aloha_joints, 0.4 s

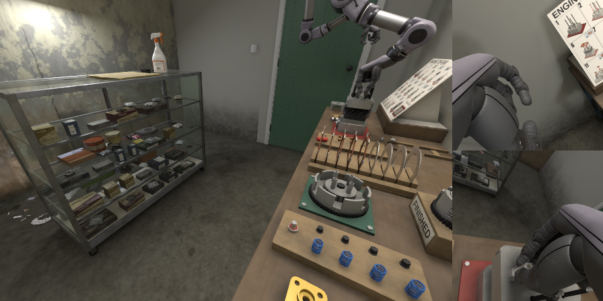R joints 39 11 31 21 -105 -160, 437 -360 1008, 0 0 -100, -87 50 0, 2, tips 15 37 124, 21 54 125, 5 53 125, -11 40 63, -27 38 57. L joints -6 15 126 11 -83 9, 430 316 1197, 0 0 -100, -100 0 0, 10, tips 16 -29 108, 22 -64 110, 5 -44 74, -11 -40 66, -27 -38 59. Torso joints 772. Base. Camera 360 -1369 1143, -45 76 -46, 86 51 1
[-0.098, 0.254, 2.205, 0.189, -1.447, 0.153, 0.10, 0.016, -0.029, 0.108, 0.022, -0.064, 0.110, 0.005, -0.044, 0.074, -0.011, -0.040, 0.066, -0.027, -0.038, 0.059, 0.673, 0.187, 0.538, 0.373, -1.836, -2.800, 0.02, 0.015, 0.037, 0.124, 0.021, 0.054, 0.125, 0.005, 0.053, 0.125, -0.011, 0.040, 0.063, -0.027, 0.038, 0.057, 0.772, 0.000, 0.000, 0.000]

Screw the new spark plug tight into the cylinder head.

[-0.100, 0.259, 2.207, 0.192, -1.447, 0.156, 0.10, 0.015, -0.028, 0.108, 0.023, -0.063, 0.109, 0.005, -0.044, 0.074, -0.011, -0.040, 0.066, -0.027, -0.038, 0.059, 0.578, 0.240, 0.708, 0.584, -1.835, -2.515, 0.00, 0.017, 0.059, 0.115, 0.020, 0.043, 0.121, 0.005, 0.045, 0.120, -0.011, 0.040, 0.060, -0.027, 0.038, 0.054, 0.772, 0.000, 0.000, 0.000]
